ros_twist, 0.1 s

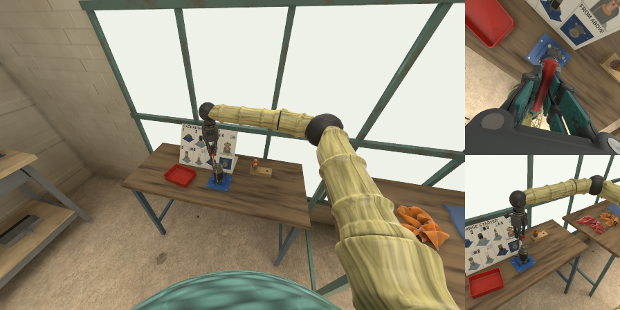R 824 35 276, 0 0 -100, 5 -100 0, 14. Camera 135 -9 819, 76 -8 -64, -10 -99 0

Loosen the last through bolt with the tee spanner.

twist: {linear: {x: 0.003, y: -0.005, z: -0.007}, angular: {x: 0.01, y: 0.00, z: -1.95}}
gripper: {position: 0.000}
